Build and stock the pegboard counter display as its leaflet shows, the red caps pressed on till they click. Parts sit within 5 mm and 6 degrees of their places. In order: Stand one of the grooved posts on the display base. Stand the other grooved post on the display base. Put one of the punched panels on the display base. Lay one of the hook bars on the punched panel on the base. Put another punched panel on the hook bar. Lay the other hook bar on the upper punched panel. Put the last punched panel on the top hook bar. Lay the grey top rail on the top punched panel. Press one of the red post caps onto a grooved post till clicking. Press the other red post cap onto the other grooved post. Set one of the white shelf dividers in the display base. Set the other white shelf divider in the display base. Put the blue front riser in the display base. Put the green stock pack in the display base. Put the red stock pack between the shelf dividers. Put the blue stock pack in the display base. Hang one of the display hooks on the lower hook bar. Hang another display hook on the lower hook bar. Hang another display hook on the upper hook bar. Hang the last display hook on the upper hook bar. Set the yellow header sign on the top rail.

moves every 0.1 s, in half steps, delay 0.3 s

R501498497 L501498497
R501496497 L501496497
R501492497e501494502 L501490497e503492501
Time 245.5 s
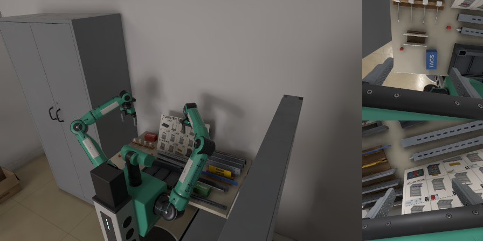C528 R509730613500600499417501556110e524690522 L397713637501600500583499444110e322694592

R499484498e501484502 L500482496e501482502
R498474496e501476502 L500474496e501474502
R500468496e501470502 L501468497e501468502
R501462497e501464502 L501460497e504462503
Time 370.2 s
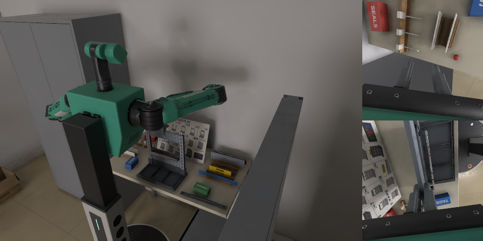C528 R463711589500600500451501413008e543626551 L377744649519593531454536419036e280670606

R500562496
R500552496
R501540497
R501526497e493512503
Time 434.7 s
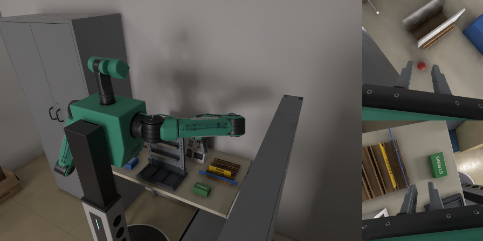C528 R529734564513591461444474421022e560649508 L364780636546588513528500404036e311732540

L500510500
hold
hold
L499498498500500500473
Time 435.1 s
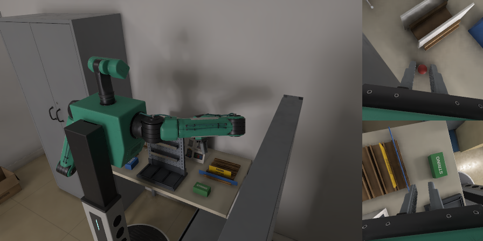C528 R529734564513591461444474421022e560649508 L365785636546588513529500404027e313734540

hold
hold
hold
L497496499
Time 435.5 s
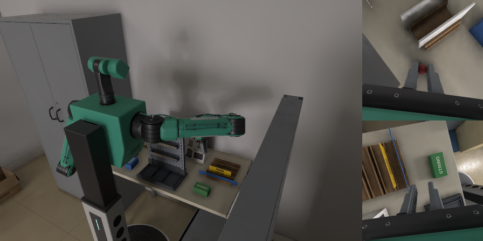C528 R529734564513591461444474421022e560649508 L366785636546588513529500404017e314734540

L497486499
L499476498
L499470498
L497472499
L497482499
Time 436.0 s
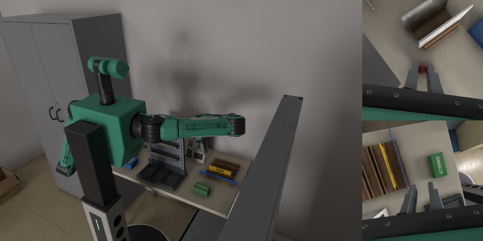C528 R529734564513591461444474421022e560649508 L365784636546588513529500404016e313734540

L499494498
hold
hold
hold
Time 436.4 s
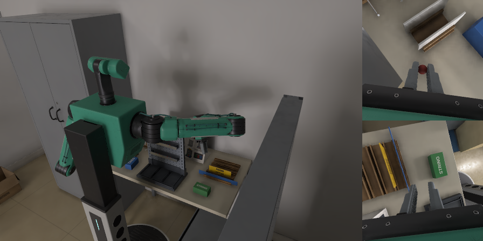C528 R529734564513591461444474421022e560649508 L365779636546588513528500404016e312733540

L499498498
R497490499e500490504 L499490498e504496500
R497478499e500478504 L499478498e504482500
R499464498e499466503 L500464500e503466501
R499452498e500458500 L497454499e499458503
R499446498e500454500 L497448499e497458504
R499452498e501458502 L499452498e499460503
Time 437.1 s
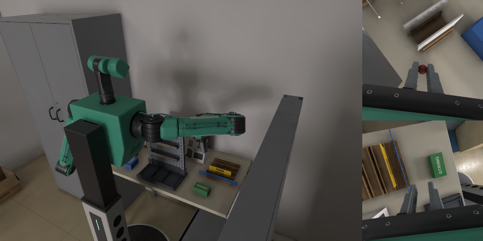C528 R529732564513591461444474421022e560647508 L365777636546588513529500404016e312731540

R497456499e499460503 L499456498e501460502
R497458499e499460503 L499458498e501460502
R499458498e499460503 L499460498e501460502
R499458498e499460503 L497460499e501460502
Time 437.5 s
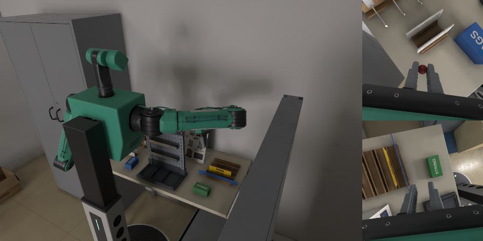C528 R529721564513591461444474421022e560637507 L365766636546588513529500404016e312722540

R499458498e499460503 L497460499e501460502
R497460499e500460504 L499460498e501460502
R497460499e500462504 L499460498e501460502
R499466498e498464505 L499466498e503460501
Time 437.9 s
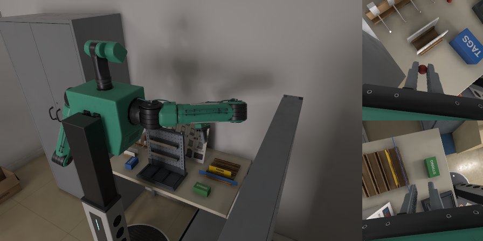C528 R529712564513591461444474421022e560628507 L365757636546588513528500404016e312713540

R499480498e498474505 L499480498e504470500
hold
hold
L498498501
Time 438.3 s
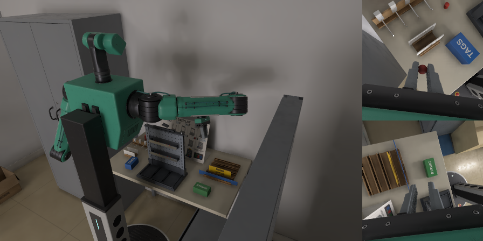C528 R529704564513591461444474421022e560620508 L365749636546588513528500404016e312704540

hold
hold
Le485496505
Le455482517
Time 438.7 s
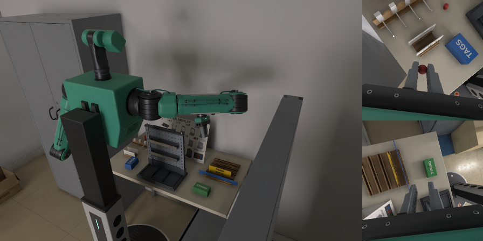C528 R529703564513591461444474421022e560619508 L366748636546588513529500404016e312703540

Le433470528
L497498499e429462532
L496500497e431460536
Le433458541
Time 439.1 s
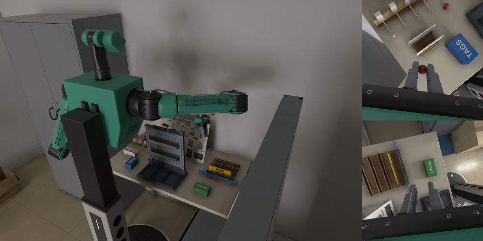C528 R529703564513591461444474421022e560619508 L366748636545588513529500404016e308701542

Le437456544
L498498496e442452546
L496498497e449454547
Le467470533
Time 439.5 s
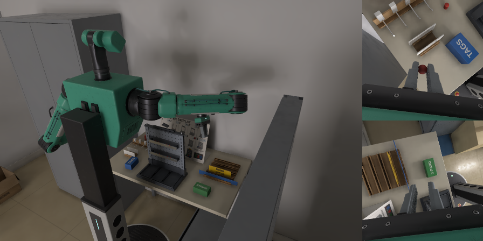C528 R529703564513591461444474421022e560619508 L365748636546588513529500404016e293692550

hold
hold
hold
L510486493
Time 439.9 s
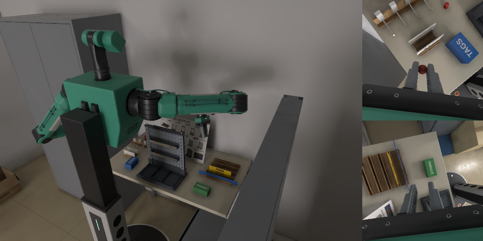C528 R529703564513591461444474421022e560619508 L365748636546588513528500404016e282683558

L521474488
L543464479
L563458470
L577454465502500499500
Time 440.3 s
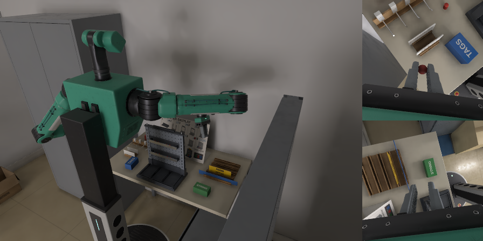C528 R529703564513591461444474421022e560619508 L366747636546588513528500404016e282683558

L582452463e545536501
L583448465
L582444467
L577438472500498500500
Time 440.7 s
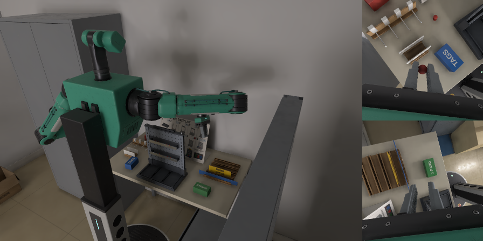C528 R529703564513591461444474421022e560619508 L379739630546588514528500404016e286687559

L571430477501498497500
L561422484e565532538
L551414491
L541406498
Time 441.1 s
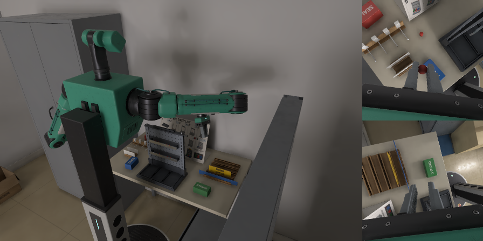C528 R529703564513591461444474421022e560619508 L395728624546588514529500404016e298695562

L534404501
L530416497501502502500
L531434485
L540456468
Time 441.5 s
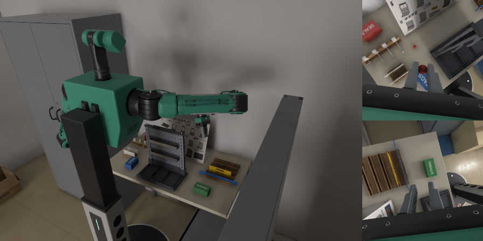C528 R529703564513591461444474421022e560619508 L408711621547587515529500404016e310701572

L552474451498502501500e561508531
L559482443499502503500e559504536
L559484447e556498542
L544484463e541490549
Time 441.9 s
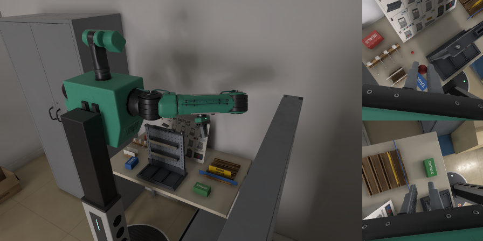C528 R529703565513591461444474421022e560619508 L417694618546587515529501404016e324703583

L528482480e525484548
L511488490e512488530
hold
hold
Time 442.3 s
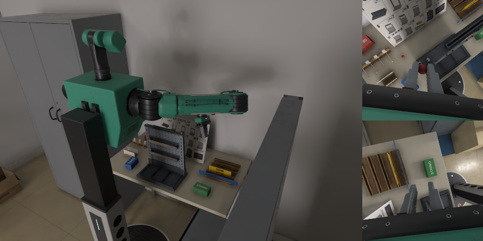C528 R530703564513591461444474421022e560619508 L429690608545588514528501404016e335702592

hold
hold
hold
L498500501
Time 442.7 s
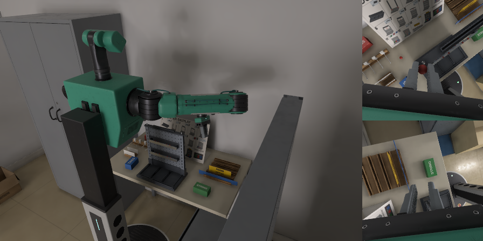C528 R529703564513591461444474421022e560619508 L431689606545588513528500404016e336701596

L496500502
hold
hold
hold
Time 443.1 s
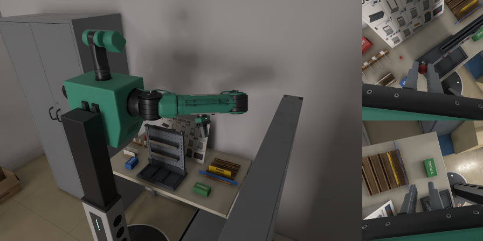C528 R529703564513591461444474421022e560619508 L431689607545588513528500404016e336701596

L510506497499502498500
L521514497
L516518497499500498500
L506518499499500498500
L499516498
